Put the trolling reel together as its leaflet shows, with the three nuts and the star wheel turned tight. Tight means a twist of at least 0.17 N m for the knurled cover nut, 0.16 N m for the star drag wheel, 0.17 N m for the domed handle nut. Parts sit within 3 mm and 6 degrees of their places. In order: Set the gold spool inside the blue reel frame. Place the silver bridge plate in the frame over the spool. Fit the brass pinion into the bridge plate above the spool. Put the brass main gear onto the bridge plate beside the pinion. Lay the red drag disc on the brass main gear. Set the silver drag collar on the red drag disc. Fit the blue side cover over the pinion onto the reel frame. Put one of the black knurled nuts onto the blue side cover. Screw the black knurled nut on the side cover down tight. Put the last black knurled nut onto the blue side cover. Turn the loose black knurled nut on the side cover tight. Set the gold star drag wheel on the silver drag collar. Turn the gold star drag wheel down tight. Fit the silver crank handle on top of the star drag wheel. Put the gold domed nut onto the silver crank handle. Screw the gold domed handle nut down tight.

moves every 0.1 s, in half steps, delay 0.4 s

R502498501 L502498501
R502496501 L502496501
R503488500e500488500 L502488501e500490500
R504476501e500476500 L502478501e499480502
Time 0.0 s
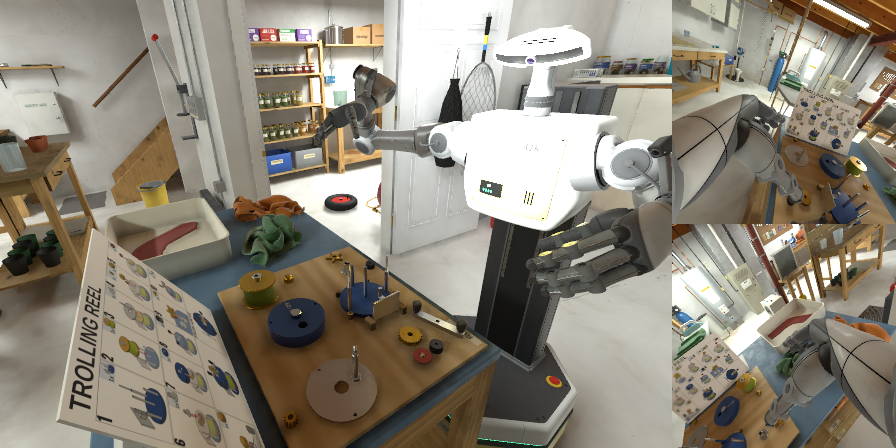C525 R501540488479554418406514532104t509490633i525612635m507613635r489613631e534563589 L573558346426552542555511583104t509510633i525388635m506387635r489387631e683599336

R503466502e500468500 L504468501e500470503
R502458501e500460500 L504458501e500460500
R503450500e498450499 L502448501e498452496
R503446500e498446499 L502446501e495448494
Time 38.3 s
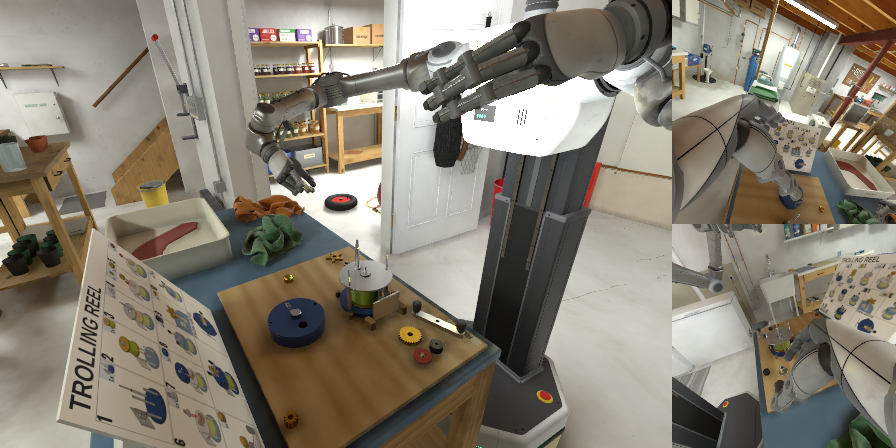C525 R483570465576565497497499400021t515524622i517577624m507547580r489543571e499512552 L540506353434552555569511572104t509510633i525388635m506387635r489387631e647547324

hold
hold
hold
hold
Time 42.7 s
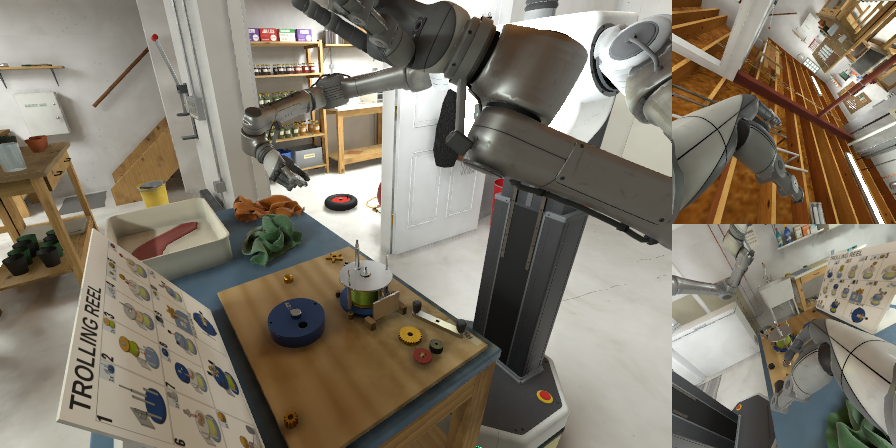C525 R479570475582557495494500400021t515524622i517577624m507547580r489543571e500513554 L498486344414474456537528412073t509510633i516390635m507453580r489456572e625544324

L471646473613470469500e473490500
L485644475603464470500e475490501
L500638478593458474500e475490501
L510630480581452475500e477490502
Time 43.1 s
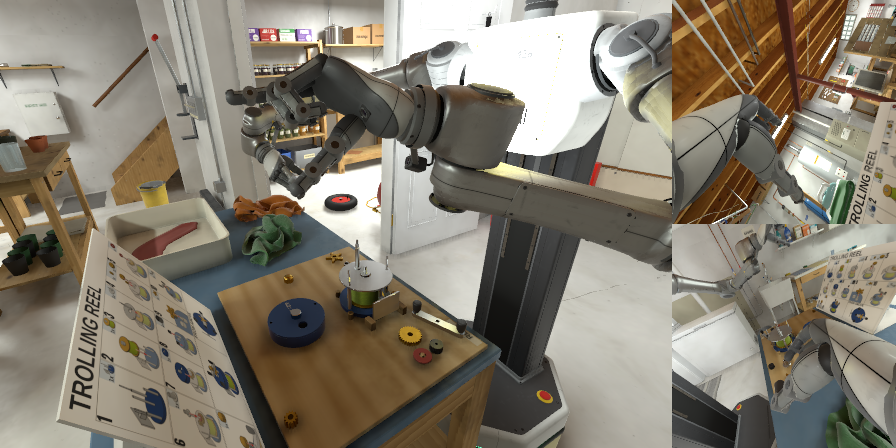C525 R479570475582557495494500400021t515524622i517577624m507547580r489543571e500513554 L484518335419545462556578472073t509510633i516390635m507453580r489456572e620543325

L519620480570450476500e474490503
L526608484557450479500e477490502
L532598484548450479500e479492503
L534584485540454482500e479492503
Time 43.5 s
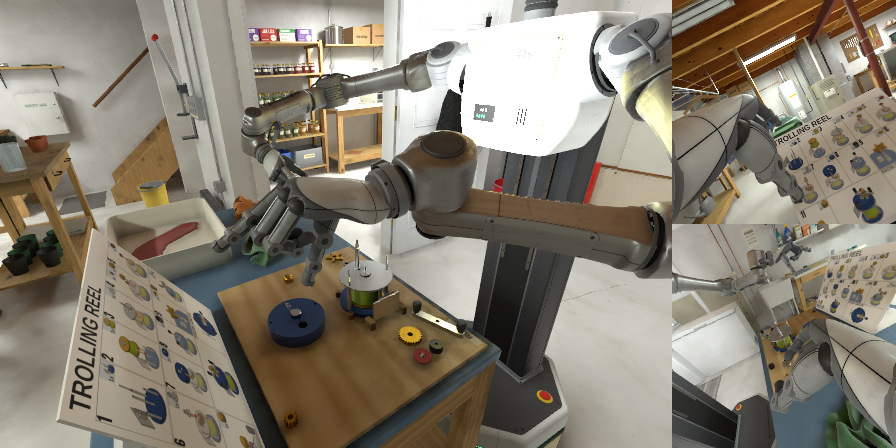C525 R479570475582557495494500400021t515524622i517577624m507547580r489543571e500513554 L482551331439579491568558546073t509510633i516390635m507453580r489456572e615542325

L534570485529458485500e481492502
L533556487522464486500e483494503
L529542490517470488500e485494504
L523532494511476492500e488496503
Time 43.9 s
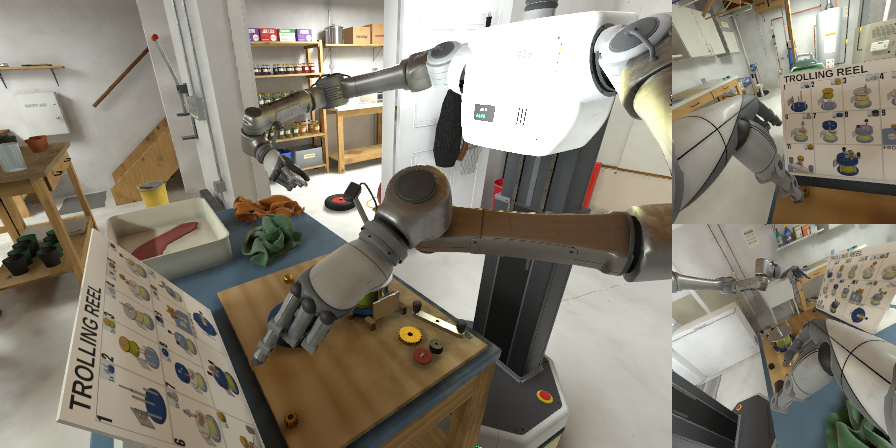C525 R479570475582557495494500400021t515524622i517577624m507547580r489543571e500513554 L488575328452588507548519585073t509510633i516390635m507453580r489456572e612540325

L518522495507484495500e490498502
L510510498504492497500
hold
hold
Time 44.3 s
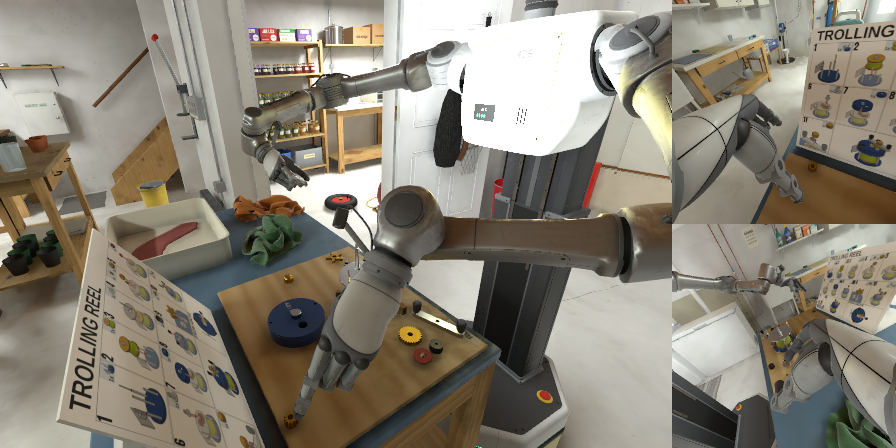C525 R479570475582557495494500400021t515524622i517577624m507547580r489543571e500513554 L495588325458590510523500597073t509510633i516390635m507453580r489456572e609539325

L503498499
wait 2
L504496500
hold
L504498500
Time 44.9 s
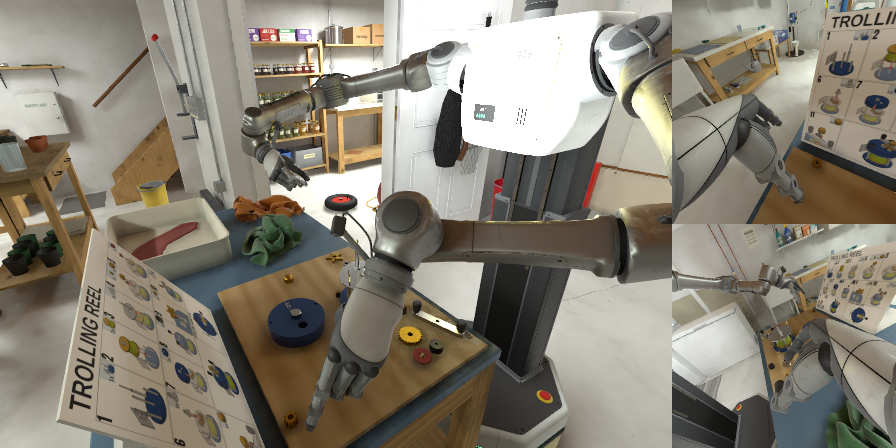C525 R479570475582557495494500400021t515524622i517577624m507547580r489543571e500513554 L496590324459591510520499598073t509510633i516390635m507453580r489456572e609539325

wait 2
L499502502t501496501i500502501
L498506504t501492501i500506501
L498508504t502490500i500509500
L498510504t502489500i500510500
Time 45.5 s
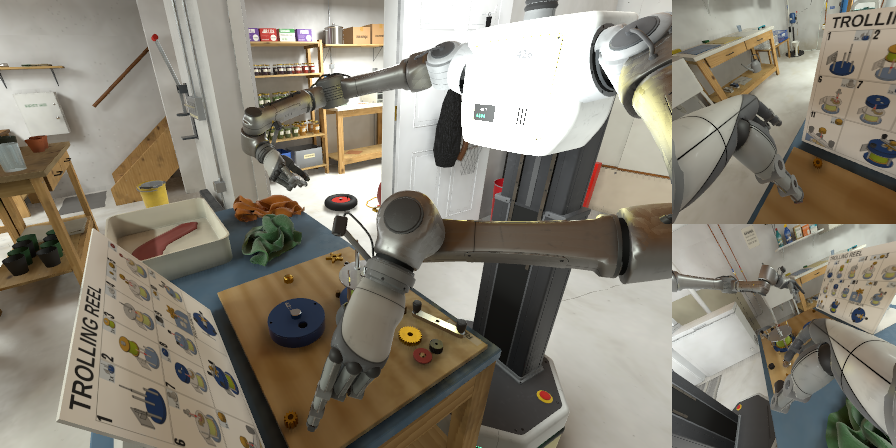C525 R479570475582557495494500400021t515524622i517577624m507547580r489543571e500513554 L496590324459591510520499598073t509510633i516390635m507453580r489456572e610539325

L496514505t502490500i500510499
L492518507t502490497i500510496
L492520507t502490493i500510492
L491522509500500500500t503490490i500510490
